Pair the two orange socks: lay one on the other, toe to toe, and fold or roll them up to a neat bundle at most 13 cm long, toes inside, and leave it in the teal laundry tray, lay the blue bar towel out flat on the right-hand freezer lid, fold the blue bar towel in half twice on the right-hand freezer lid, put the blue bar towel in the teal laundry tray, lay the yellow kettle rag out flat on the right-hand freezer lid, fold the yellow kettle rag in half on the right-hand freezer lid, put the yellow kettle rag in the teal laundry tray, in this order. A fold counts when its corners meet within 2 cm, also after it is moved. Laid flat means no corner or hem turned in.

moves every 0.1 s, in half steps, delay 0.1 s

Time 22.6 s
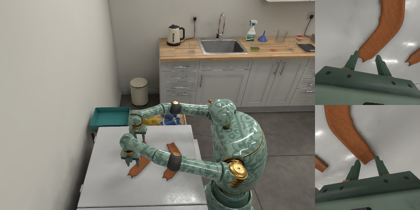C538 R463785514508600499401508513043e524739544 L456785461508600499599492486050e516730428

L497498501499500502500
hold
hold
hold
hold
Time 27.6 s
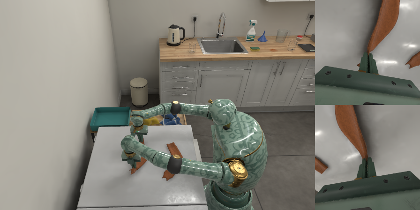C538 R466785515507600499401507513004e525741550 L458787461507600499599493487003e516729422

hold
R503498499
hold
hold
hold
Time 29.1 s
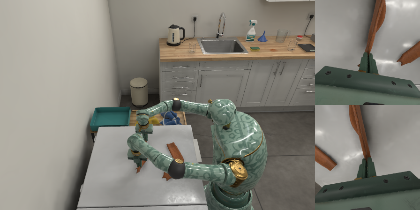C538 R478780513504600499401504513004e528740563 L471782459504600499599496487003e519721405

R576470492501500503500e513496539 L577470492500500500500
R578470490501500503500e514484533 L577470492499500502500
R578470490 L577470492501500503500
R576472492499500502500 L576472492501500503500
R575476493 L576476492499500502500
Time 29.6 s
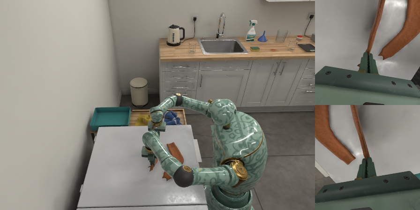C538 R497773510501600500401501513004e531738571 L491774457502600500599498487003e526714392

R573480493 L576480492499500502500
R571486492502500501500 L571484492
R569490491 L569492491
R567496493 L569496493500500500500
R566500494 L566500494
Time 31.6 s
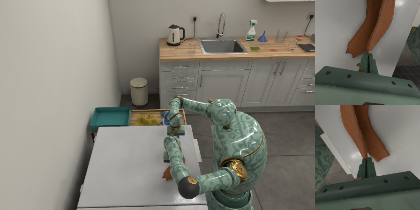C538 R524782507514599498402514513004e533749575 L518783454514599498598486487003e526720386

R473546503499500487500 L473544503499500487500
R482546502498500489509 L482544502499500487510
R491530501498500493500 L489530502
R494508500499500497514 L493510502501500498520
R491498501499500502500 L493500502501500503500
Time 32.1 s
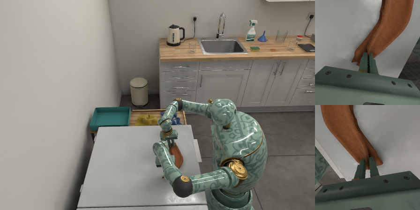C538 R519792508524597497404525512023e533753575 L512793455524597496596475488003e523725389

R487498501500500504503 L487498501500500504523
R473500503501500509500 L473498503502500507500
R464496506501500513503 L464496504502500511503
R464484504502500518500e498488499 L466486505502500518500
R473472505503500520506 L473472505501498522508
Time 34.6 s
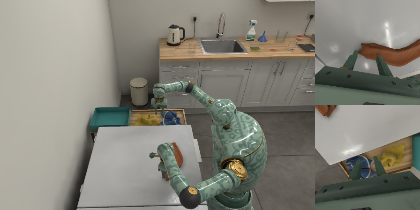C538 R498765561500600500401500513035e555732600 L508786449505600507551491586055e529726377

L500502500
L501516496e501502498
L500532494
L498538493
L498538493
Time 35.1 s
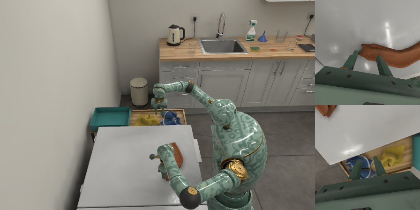C538 R498765561500600500401500513035e555732600 L508790449505600507551491585055e529728376

L501532496
L502524501500500500486
L503514503
L505508508500500500484
L509508512
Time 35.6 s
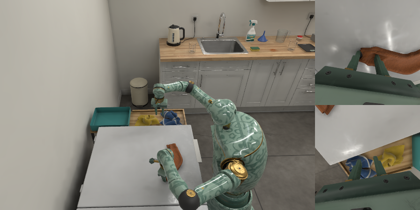C538 R498765561500600500401500513035e555732600 L508796448505600507551492586029e528730376

L507508511500500500490
L507508509500500500490
L507510509500500500492
L509510512500500500492
L507512509500500500495
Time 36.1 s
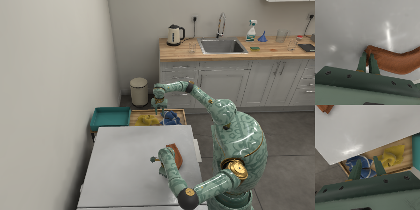C538 R498765561500600500401500513035e555732600 L509796451504600508551491586008e527731378

L506510507
L504506501
L505494504
L506480507
L506468507
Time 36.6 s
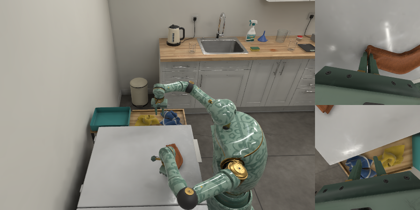C538 R498765561500600500401500513035e555732600 L510795453505600508551491586005e527730379

L506464507
L505476504
hold
hold
L500500500
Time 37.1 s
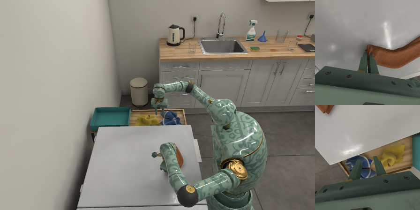C538 R498765561500600500401500513035e555732600 L511789454504600508551491586005e527727379

L501498503497500501500
L505484521490494503500
L509468540482486504500
L511462551478484507500
L513466552478482507500
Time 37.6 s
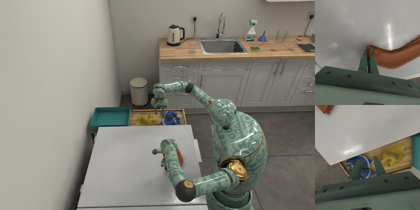C538 R498765561500600500401500513035e555732600 L512785459502600499546500589005e523721391

L514476554482482504500
L513484558484480503500
L512494560483480505500
L512502560485480505500
L512512560487480506500
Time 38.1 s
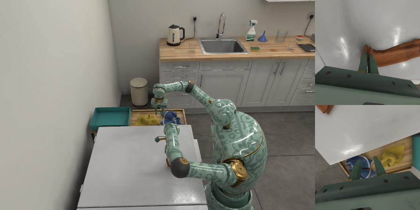C538 R498765561500600500401500513035e555732600 L515781474499598482529517594005e520715414

L512520560487480506500
L511526557487480506500
L510530555488482504500
L510532553488482504500
L512530549489484507510
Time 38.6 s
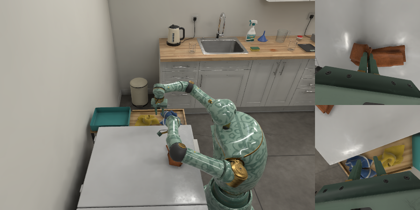C538 R498765561500600500401500513035e555732600 L518787490499595470511530595005e521719437

L507520532496490505508
L502506518506496502509
L501498509511500500500
L502498511509502499504
L502498522506500500500
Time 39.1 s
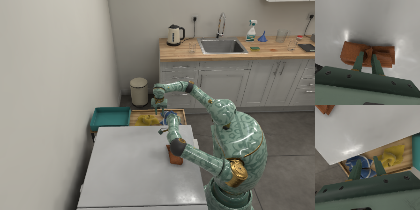C538 R498765561500600500401500513035e555732600 L519791496499596470505530595028e522721442

L503496533
L503492539
L503484539502500501505
L502468529504498501500
L501460515506492502515
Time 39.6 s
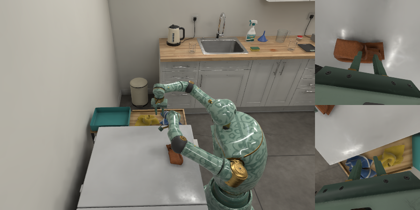C538 R498765561500600500401500513035e555732600 L520788506499596473504527596033e525720449

L494474515512480502500
L492496521520468503506
R500500500 L492508523523464502500
L492508521521466501500
L495504513513478500500
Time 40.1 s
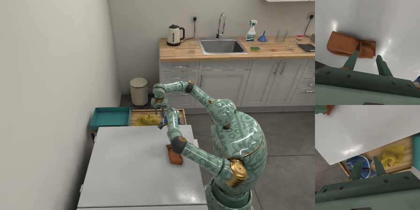C538 R498765561500600500401500513035e555732600 L518785511502599487481513597054e522723445

L500502506506490500500
L501500503502496501500
hold
hold
L501518496500496500500
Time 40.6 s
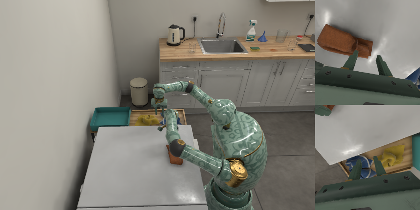C538 R498765561500600500401500513035e555732600 L518785512503600491473509596054e522724444

L503536492500490500500
L503542492500490500500
L502536494500492500500
L501532496
L501524498502500501487
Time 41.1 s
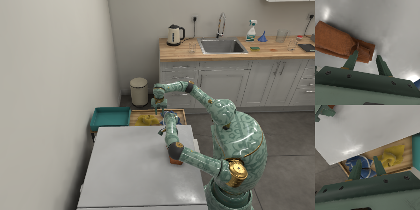C538 R498765561500600500401500513035e555732600 L518794511503600491467509594054e520730443

L504514495
L505510491500500500475
L504508489
L502510488500500500487
L505510487
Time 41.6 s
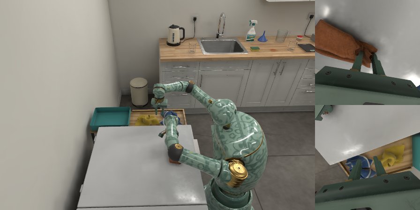C538 R498765561500600500401500513035e555732600 L519796509503600491466509594016e519731441

L504512489502500501493
L504512489502500501493
L504514489
L503512491
L502508494
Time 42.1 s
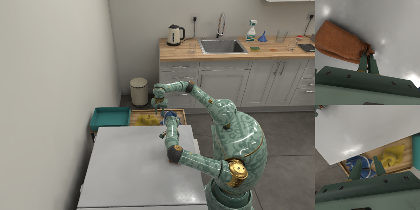C538 R498765561500600500401500513035e555732600 L520796507503600492466508594006e518730439

L502496494500500500490
L503480492
L503466492
L504462495
L503476497
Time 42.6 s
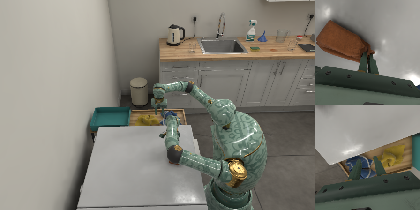C538 R498765561500600500401500513035e555732600 L520791505503600492466508594005e519727437

hold
hold
hold
L506478483511502504500
L512460468523502506500
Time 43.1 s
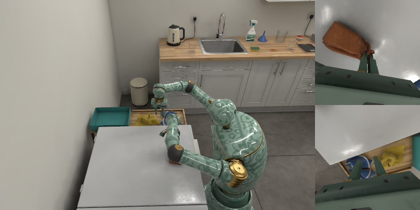C538 R498765561500600500401500513035e555732600 L521789505502600493467508594005e518726434

L514458456527504508500
L515468454525504507500
L515482452523504508500
L517496449523506508500
L517512447521506506500
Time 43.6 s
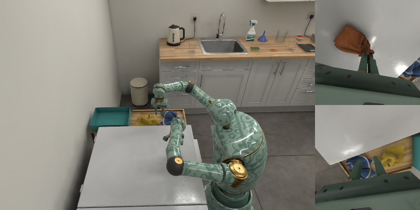C538 R498765561500600500401500513035e555732600 L524781493495599516471483594005e517727409

L515524448519504505500
L513534452517504506500
L513536458515504506510
L510522472506504502509
L506508485496502499514
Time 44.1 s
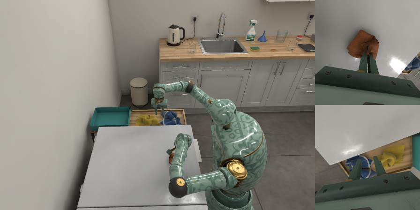C538 R498765561500600500401500513035e555732600 L528788481492594532475467591015e520737391

L503500491492500499500
L506498485492500499503
L510498474494500498500
L511496466
L512488462498500499500
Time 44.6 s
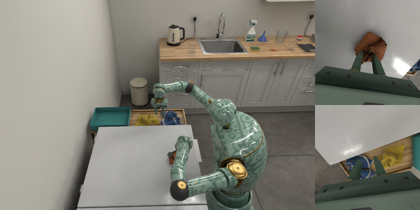C538 R498765561500600500401500513035e555732600 L529788476493596527476472593028e521735388

R503500497500500500507 L509478463
R508502484500498500500 L502464467498500499500
R514504467500496500515 L493454466496500499503
R525508437500490500500 L479460452492500497500
R534512414500486500515 L470474436491500497504
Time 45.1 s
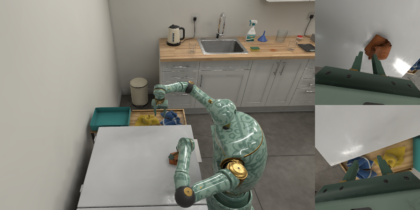C538 R500766556500600500401500511057e553732599 L529780466493597525476474593031e527730378

R538514401500484500500 L467482426491500497500
R539516399500484500515 L466482424490500498500
R538514401500486500500 L466482426490500498500
R540514402498486499514e454520451 L467482426490500498503
R540514402498484499500e452522444 L466482426488500498500
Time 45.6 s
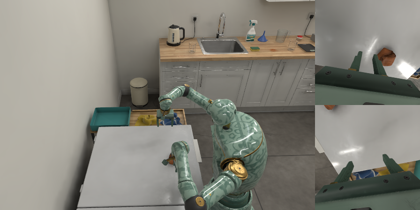C538 R509770530500600501400500497100e543736589 L519775447496598517475482595035e537728365

R538516401498484499509 L466482426488500498500
R538516401500484500500 L466482426490500498500
R538516401500484500500 L466482426490498498500
R538514401498484499500 L466482426488498498500
R538514403498486499500 L465482427488500498500
